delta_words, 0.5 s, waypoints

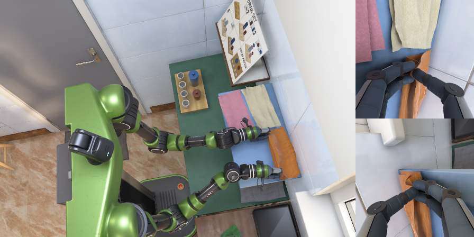R 279 1444 311, 75 66 3, -66 76 -3, 0, tips 0 -3 141, 12 6 145, -12 6 144. L 248 1445 507, 74 65 18, 64 -76 15, 0, tips 0 4 141, 12 -8 144, -12 -7 144. Base. Camera 1825, -12 91 39, 99 13 0

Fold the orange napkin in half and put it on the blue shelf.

R left 7 down 1 near 1t500515491i500485493m500486493 L left 4 down 1 near 1 tipleft 1t500485492i500513493m500514493 B500500500
